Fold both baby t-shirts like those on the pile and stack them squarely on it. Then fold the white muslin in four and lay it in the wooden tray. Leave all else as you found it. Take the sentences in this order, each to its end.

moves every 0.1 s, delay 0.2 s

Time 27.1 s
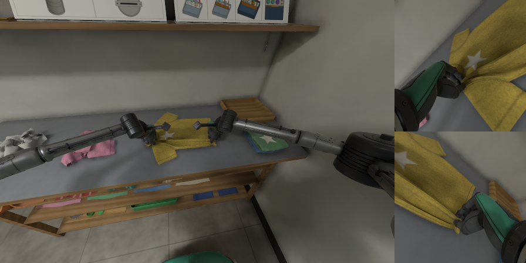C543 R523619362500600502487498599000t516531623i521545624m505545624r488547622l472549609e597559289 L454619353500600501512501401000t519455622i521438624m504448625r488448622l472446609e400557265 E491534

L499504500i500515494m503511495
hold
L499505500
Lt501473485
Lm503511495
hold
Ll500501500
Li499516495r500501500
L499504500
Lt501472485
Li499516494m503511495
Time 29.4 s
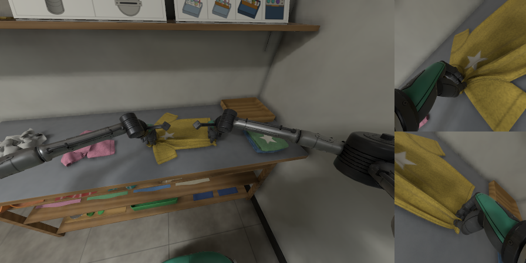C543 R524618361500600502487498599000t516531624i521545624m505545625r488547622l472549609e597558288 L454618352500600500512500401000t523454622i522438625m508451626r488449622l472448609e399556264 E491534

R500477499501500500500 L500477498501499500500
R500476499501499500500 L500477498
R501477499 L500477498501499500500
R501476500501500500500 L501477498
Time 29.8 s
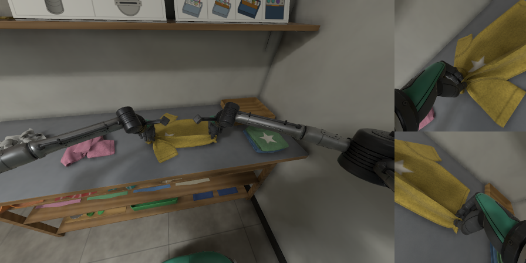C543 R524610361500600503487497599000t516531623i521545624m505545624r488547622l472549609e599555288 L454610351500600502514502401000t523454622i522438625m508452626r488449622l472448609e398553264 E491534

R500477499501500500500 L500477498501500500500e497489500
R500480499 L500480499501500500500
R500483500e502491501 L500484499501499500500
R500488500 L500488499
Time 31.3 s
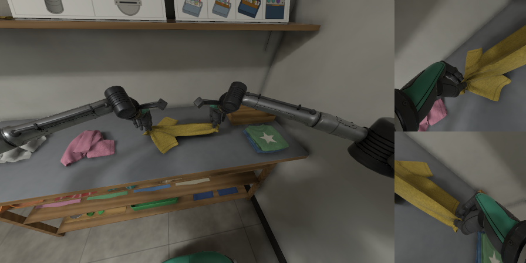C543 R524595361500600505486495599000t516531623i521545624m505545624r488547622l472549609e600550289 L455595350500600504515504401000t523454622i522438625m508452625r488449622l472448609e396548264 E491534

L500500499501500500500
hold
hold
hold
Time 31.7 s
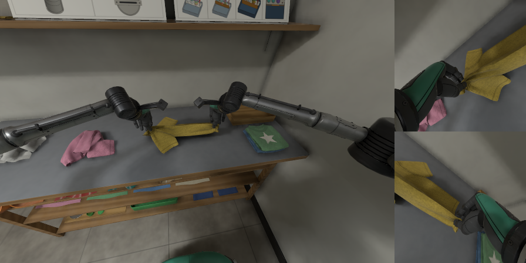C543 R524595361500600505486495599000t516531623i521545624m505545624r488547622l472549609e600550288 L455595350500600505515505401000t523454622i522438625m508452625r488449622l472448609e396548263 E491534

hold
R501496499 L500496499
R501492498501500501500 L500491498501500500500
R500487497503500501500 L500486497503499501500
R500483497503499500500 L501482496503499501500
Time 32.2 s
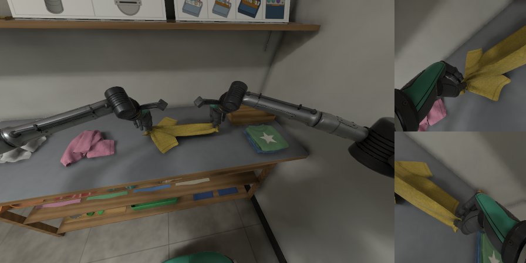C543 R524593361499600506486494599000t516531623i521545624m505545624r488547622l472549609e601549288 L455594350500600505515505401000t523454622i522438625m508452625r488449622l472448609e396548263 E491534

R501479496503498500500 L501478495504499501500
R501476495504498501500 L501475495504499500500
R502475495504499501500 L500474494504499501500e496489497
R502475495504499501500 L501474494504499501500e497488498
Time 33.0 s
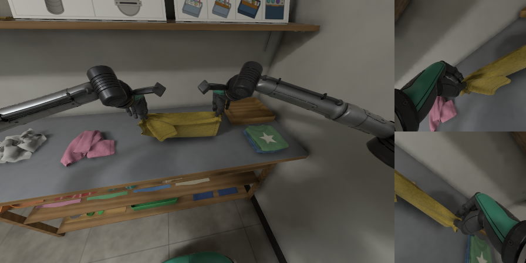C543 R525574358497599516483483597000t516531623i521546624m505545624r488547622l472549609e605544286 L455574346497599517517517403000t523453622i522438625m508453625r488449622l472448609e393541261 E491534

R501477494502500500500e504490498 L501476494503500501500
R502477495502500500500 L501477494
R502477495503500501500 L501477494502500500500
R501478495 L501477494503500500500
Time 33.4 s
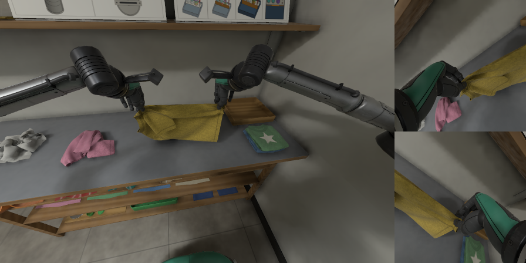C543 R525564356496598520483479596000t516531623i521546624m505545624r488547622l472549609e606540285 L456564344496598521517521404000t523453622i522438625m507453625r488449622l472448609e392538260 E491534

R501478494502500500500 L501478494502500501500
R501478494502499500500 L501478494502500501500e501489500
R502481495502500500500 L501481494e500490499
R501484496 L500484495501500500500e500492499
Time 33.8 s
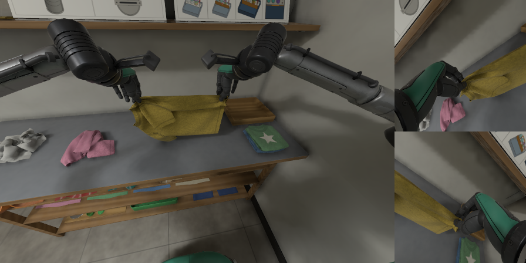C543 R526554353496597524483476596000t516531623i521546624m505545624r488547622l472549609e607538284 L456554341496597524517525405000t523453622i522438625m507453625r488449622l472448609e392535260 E491534

R500489497501500500500 L500489496501500500500
R500493498 L500492498
R501496499 L500496499
hold
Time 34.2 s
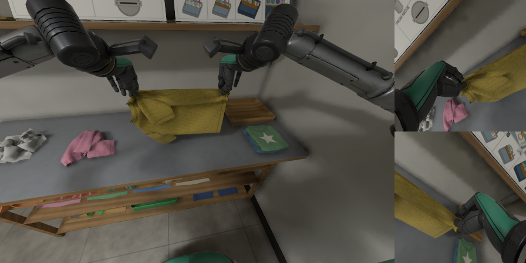C543 R526549352495597525483474595000t516531623i521546624m505545624r488547622l472549609e607536284 L456549340496597526517526405000t523453622i522438625m507454625r488449622l472448609e392532259 E491534

hold
R500499500
hold
hold
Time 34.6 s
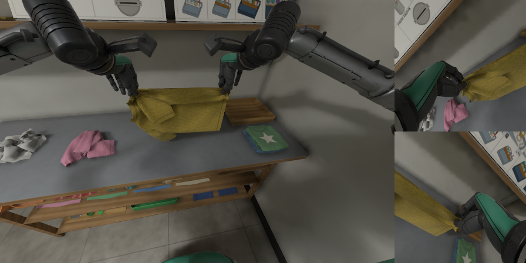C543 R526549352495597525483474595000t516532623i521546624m505545624r488547622l472549609e607536284 L456549340496597526517526405000t523452622i522437625m507456623r488449622l472448609e392532260 E491534

hold
hold
hold
hold
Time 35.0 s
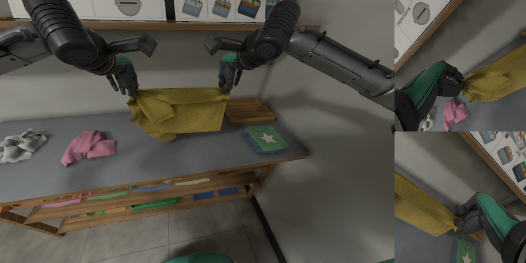C543 R526549352495597525483474595000t516532623i521546624m505545624r488547622l472549609e607536284 L456549340496597526517526405000t523452622i522437625m507456623r488449622l472448609e392532260 E491534

hold
hold
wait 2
R500500496 L500499496
R500500493498500500500 L500499493498499500500
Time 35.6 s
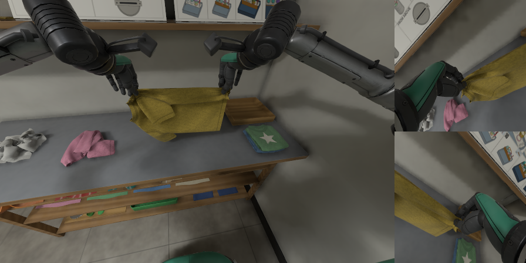C543 R526549352495597525483474595000t516532623i521546624m505545624r488547622l472549609e607536284 L456549340496597526517526405000t523452622i522437625m507456623r488449622l472448609e392532260 E491534

R500499489497500500500 L499499489497499499500
R500499485496499499500 L499500485496500499500
R500500481495499498500 L499500481495500499500
R500500479494500499500 L500500478494500499500
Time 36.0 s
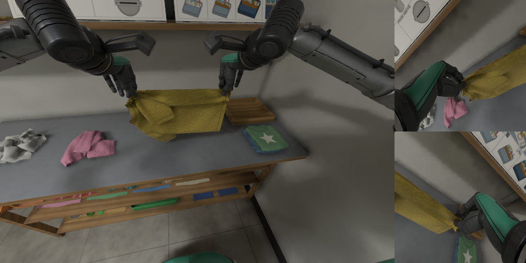C543 R526549348496598522483478596000t516531623i521546624m505545624r488547622l472549609e607536284 L456549335496597522518522404000t523452622i522437625m507456623r488449622l472448609e391532258 E491534

R500500478494500499500 L500500477493500499500
R500501478493500499500 L500501476493500499500
R500501477493500498500e501494499 L500501476493500499500
R500501477493500498500 L500501477493500499500
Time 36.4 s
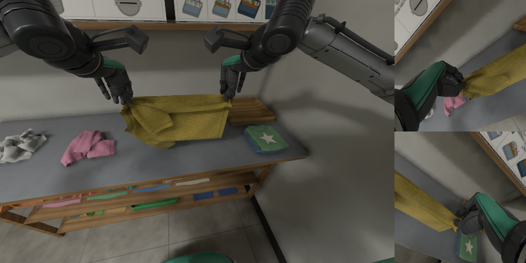C543 R526549338497599513482487598000t516531623i521546624m505545624r488547622l472549609e608535283 L456549325498599513518513402000t523452622i522437625m507456623r488449622l472448609e389532256 E491534

R501501477493500498500 L501501477493500499500m498506497e496496494
R501502477492500499500 L501502476492500498500e498496495
R502503475491500499500 L502503474491500498500e497498495
R502505473491500498500 L502505472490500498500e497499495
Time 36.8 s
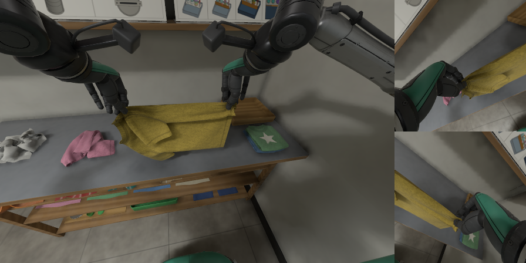C543 R526550328499600502482498598000t516531623i521546624m505545624r488547622l472549609e608533283 L456550314500600503518503402000t523452622i522437625m507457624r488449622l472448609e387531253 E491534

R502505472491499498500 L502505472491500499500
R502507473491499498500 L501506474491500499500
R502508478492500498500 L501508478492500499500
R501509484494500499500 L502509484494500499500
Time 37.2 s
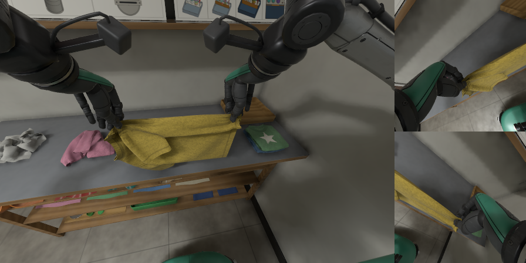C543 R527553315502599489482511598000t516532623i521546624m505545624r488547622l472549609e609533282 L457553302502599489518489402000t523452622i522437625m507457624r488449622l472448609e386530251 E491534

R501510492496500499500 L501510491496500499500m499503498
R500511498 L500511497t499479487
R500513501 L500513501
R500514501 L500514502
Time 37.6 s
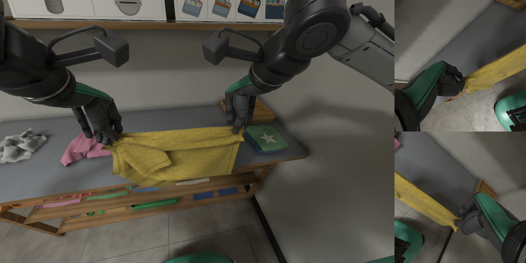C543 R527557311503599483482517597000t516532623i521546624m505545624r488547622l472549609e610534282 L457557297503599483518483403000t521448620i522435625m505461621r488449622l472448609e385532249 E491534

R500514502 L499513502
R499512503 L499512503
R499508506 L499509506
R498506510501500500500 L498506510501500500500
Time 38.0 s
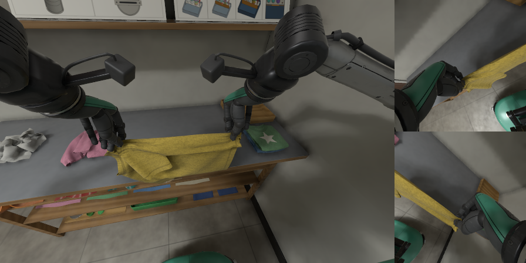C543 R527563312503599483482517597000t516532623i521546624m505545624r488547622l472549609e610536281 L457563298503599483518483403000t521448620i522435625m505461621r488449622l472448609e384535249 E491534

R497504516502500501500 L497504515502500501500
R496503521502500501500e498500503 L496504519503500501500
R496503525503500501500 L496503522503500500500
R495503526504500501500 L495503524503499500500
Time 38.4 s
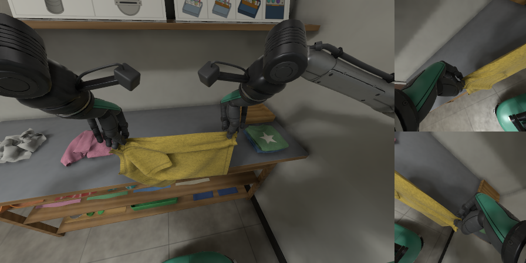C543 R526565318502599485482515597000t516532623i521546624m505545624r488547622l472549609e609537282 L456565304502599485518485403000t521448620i522435625m505461621r488449622l472448609e385536250 E491534

R495503527504500500500 L495503525503499501500
R495503527503500500500 L495503525504500501500e503500505
R496504524503500501500 L496504523e501500503
R496504522503500501500 L496505521503500500500
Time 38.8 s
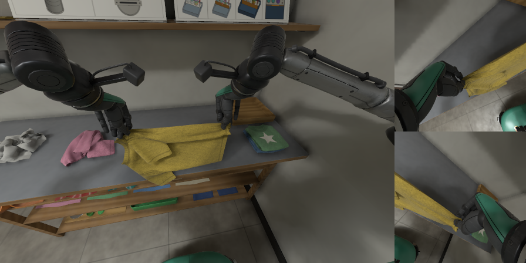C543 R524567330502599489482511598000t516532623i521546624m505545624r488547622l472549609e606538285 L454567315502599489518489402000t521448620i522435625m505461621r488449622l472448609e386537252 E491534

R496505520503500501500 L496506519503500500500
R496506519 L496506518503500501500
R497507519502500500500 L496506519
R497508519503500500500 L497507519502500500500
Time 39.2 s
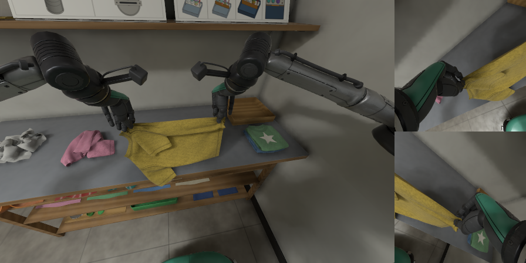C543 R522569339501600493482507598000t516532623i521546624m505545624r488547622l472549609e603540288 L453569324501600493518493402000t521448620i522435625m505461621r488449622l472448609e388538254 E491534

R497508519503500501500 L497509518503500500500
R496508518502500501500 L496509517
R496509517502500500500 L496509517502500501500
R497510517502500500500e495501503 L497509518503500501500
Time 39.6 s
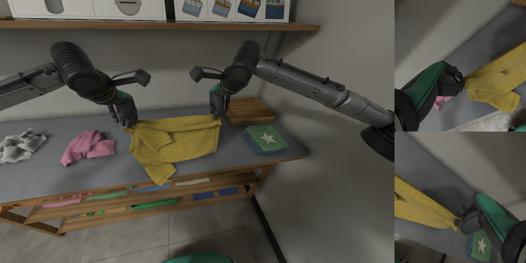C543 R520573348500600496482504598000t516532623i521546624m505545624r488547622l472549609e600542290 L451573332501600496518496402000t521448620i522435625m505461621r488449622l472448609e389540256 E491534

R497510517502500501500 L497510518
R497509517502500501500 L496511517502500500500
R498510514 L497510514
R498508512502500500500 L498507512502500500500
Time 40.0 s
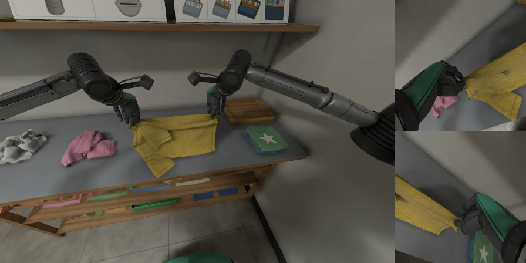C543 R519578356500600498482502598000t516532623i521546624m505545624r488547622l472549609e597543291 L450578341500600498518498402000t521448620i522435625m505461621r488449622l472448609e391542259 E491534

R499506508 L498506508
R499504505 L499504505
R499501503 L499502503
R500500501
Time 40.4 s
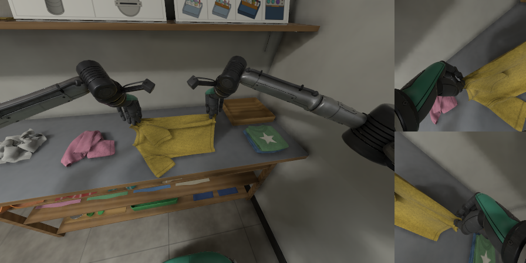C543 R518581360500600500482500598000t516532623i521546624m505545624r488547622l472549609e596545292 L449581345500600500518500402000t521448620i522435625m505461621r488449622l472448609e392544260 E491534

hold
hold
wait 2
L500498499
hold
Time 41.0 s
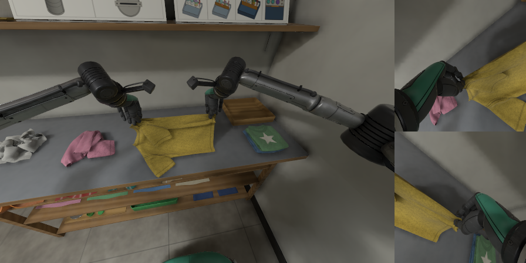C543 R518581360500600500482500598000t516532623i521546624m505545624r488547622l472549609e596545292 L449581345500600500518500402000t521448620i522435625m505461621r488449622l472448609e392544260 E491534

hold
hold
hold
hold
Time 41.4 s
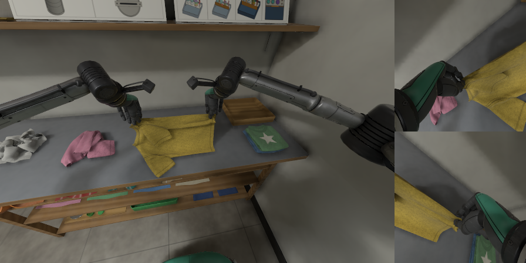C543 R518581360500600500482500598000t516532623i521546624m505545624r488547622l472549609e596545292 L449581345500600500518500402000t521448620i522435625m505461621r488449622l472448609e392544260 E491534

R500502503 L499502503
R499505506 L499505506
R498509510 L499509510
R497511513499501500500 L498511513499500500500e505500506
R497514516 L496514516
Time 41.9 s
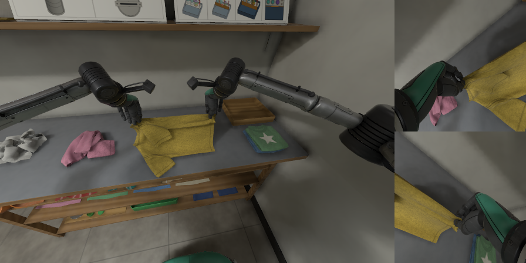C543 R518582362500600500482500598000t516532623i521546624m505545624r488547622l472549609e594546293 L449582347500600500518500402000t521448620i522435625m505461621r488449622l472448609e393545261 E491534

R497516518499500500500 L496516518499500500500
R497517519 L497518518499500500500
R497517519499500500500 L497517518499500500500
R497517518 L497517517499500500500
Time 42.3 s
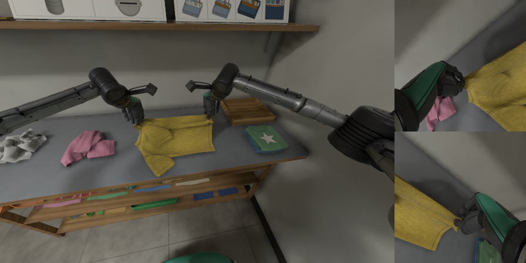C543 R517589369500600498482502598000t516532623i521546624m505545624r488547622l472549609e589548295 L447588354500600498518498402000t521448620i522435625m505461621r488449622l472448609e397546265 E491534

R497516517499500500500e486502506 L497517516499500500500
R497515516 L497516515
R497514515499500500500 L497516514499500500500
R497516514 L497515514
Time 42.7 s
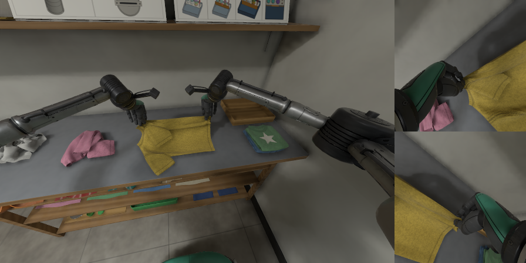C543 R515596377500600496482504598000t516532623i521546624m505545624r488547622l472549609e583549298 L446596361500600496518496402000t521448620i522435625m505461621r488449622l472448609e401549268 E491534

R498515514 L497515514499500499500
R498515513499500499500 L497515513
R497515512 L498515512499500500500
R497515512499500500500 L498515511
